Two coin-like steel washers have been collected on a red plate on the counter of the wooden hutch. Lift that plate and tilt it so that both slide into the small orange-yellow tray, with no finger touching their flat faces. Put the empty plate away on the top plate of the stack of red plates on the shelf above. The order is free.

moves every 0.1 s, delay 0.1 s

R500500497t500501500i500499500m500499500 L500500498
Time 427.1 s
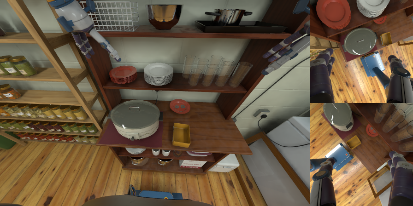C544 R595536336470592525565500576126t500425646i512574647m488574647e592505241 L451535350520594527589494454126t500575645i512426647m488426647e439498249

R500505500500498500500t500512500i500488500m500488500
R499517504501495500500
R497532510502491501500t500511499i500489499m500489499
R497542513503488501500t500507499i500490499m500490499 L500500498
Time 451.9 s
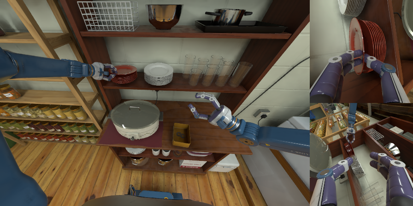C544 R545579334419476553537408515040t500471645i512528647m488528647e628543245 L435581402541550576478587455000t500510645i512494644m488494645e413519276

L496500492t500501499i500499500m500499500
L495500492t500503499i500496500m500497500
L495501493t500500499i500499500m500499500
L496502494t500502500i500498500m500499500
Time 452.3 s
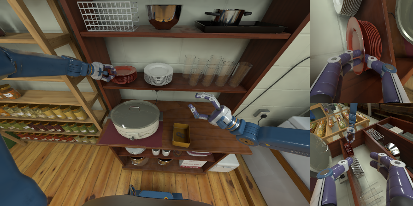C544 R545579334419475553537408515040t500471645i512528647m488528647e628543246 L434581400540554574475584452002t500511645i512491645m488492645e413518276

L497502494t500510501i500491501m500491501
L495498489t500516501i500484502m500484501
L492493483t500517501i500488502m500486501
L491484483t500509500i500493501m500492501
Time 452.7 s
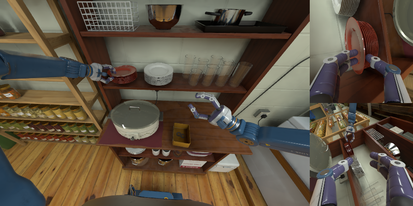C544 R545579334419476553537408515040t500471645i512528647m488528647e628543245 L433582398540554574475584451017t500519645i512484646m488485646e411518274

L492479486t500501500
L495484492t500497500
hold
L499498498
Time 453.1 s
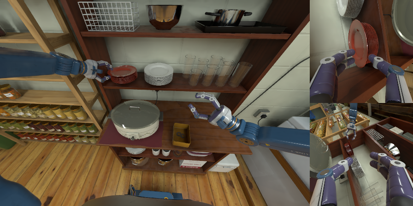C544 R545579334419475553537408515040t500471645i512528647m488528647e628543246 L431575394540554574476584452031t500525645i512477647m488477647e408516268

hold
L498499498
L501501502
L504505508
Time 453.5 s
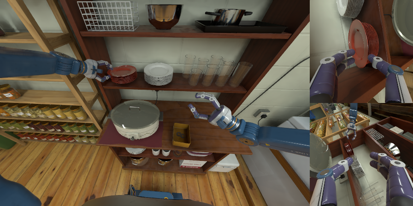C544 R545579334419476553537408515040t500471645i512528647m488528647e628543246 L431575394540554574476584452030t500524645i512477647m488477647e408516268

L505507511
L504508511
L503505508
L501503503
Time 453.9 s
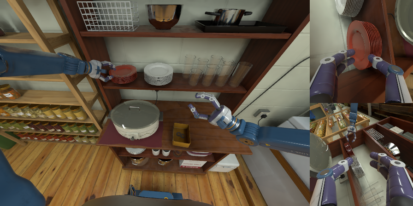C544 R545579334419476553537408515040t500471645i512528647m488528647e628543245 L433579399540555574475584451030t500524645i512477647m488477647e412517273

L500500500
L498499496
L493496486
L488492477t500506500i500494500m500494500
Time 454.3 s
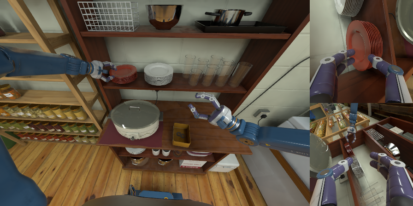C544 R545579334419475553537408515040t500471645i512528647m488528647e628543246 L434579400540554574476584451030t500524645i512477647m488477647e413518275

L488481476499501500500t500509500i500491500m500491500
L491470479498502499500t500505500i500495500m500495500
L495468480t500510500i500489500m500489500
L498472478499499501500t500508500
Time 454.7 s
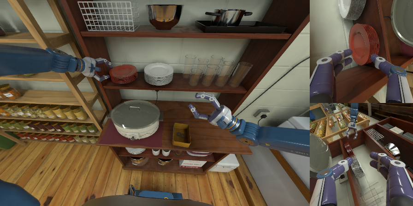C544 R545579334419476553537408515040t500471645i512528647m488528647e628543246 L431572392542555573475584451043t500531646i512471647m488470647e408515267

L498478476500498501500
L498484478501498501500
L497491484
hold
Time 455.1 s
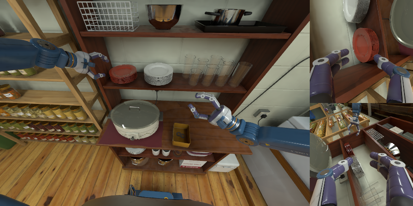C544 R545579334419475553537408515040t500471645i512528647m488528647e628543246 L431563384540554574475584452059t500539646i512463647m488462647e404512256

hold
hold
hold
hold
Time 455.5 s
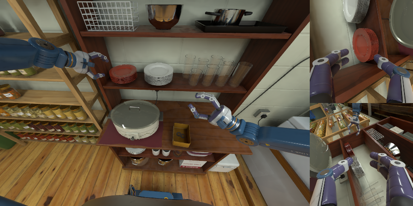C544 R545579334419476553537408515040t500471645i512528647m488528647e628543245 L431563383540555574475584451059t500539646i512462647m488462647e404512255

hold
hold
L498499496
hold
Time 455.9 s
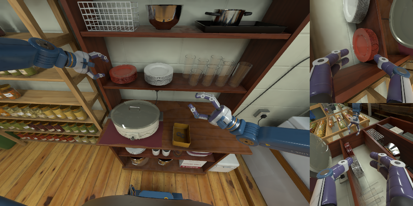C544 R545579334419476553537408515040t500471645i512528647m488528647e628543246 L431563383540554574475584452059t500539646i512462647m488462647e404512255

hold
hold
hold
hold
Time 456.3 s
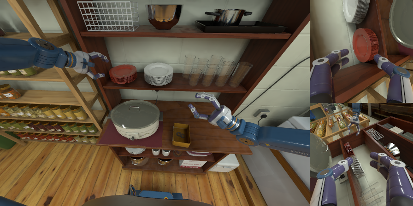C544 R545579334419476553537408515040t500471645i512528647m488528647e628543246 L431563383540555574475584452059t500539646i512462647m488462647e404512255

R505499495
hold
hold
hold
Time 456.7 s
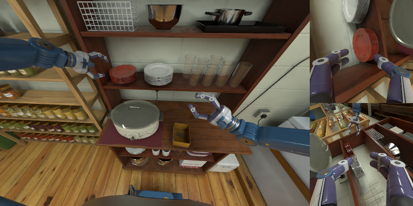C544 R545579334419476553537408515040t500471645i512528647m488528647e628542246 L431563383540554574475584452059t500539646i512462647m488462647e404512255

hold
hold
hold
hold
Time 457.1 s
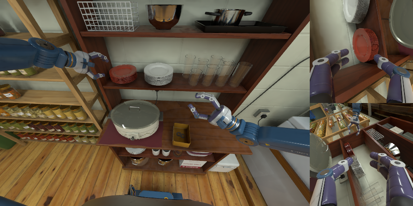C544 R545579334419476553537408515040t500471645i512528647m488528647e628542246 L431563383540554574475584452059t500539646i512462647m488462647e404512255

hold
hold
